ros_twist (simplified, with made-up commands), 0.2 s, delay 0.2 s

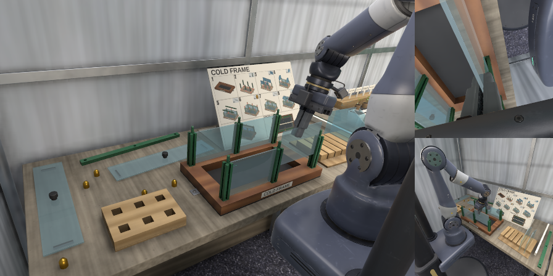R 298 -30 176, 0 29 -96, -100 0 0, 3. Base. Camera -154 569 504, 74 -49 -46, -53 -85 6

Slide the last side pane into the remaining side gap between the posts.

twist: {linear: {x: 0.001, y: 0.000, z: -0.069}, angular: {x: 0.00, y: 0.00, z: 0.00}}
gripper: {position: 0.000}
cmd_vel: {linear: {x: 0.000, y: 0.000}, angular: {z: 0.00}}
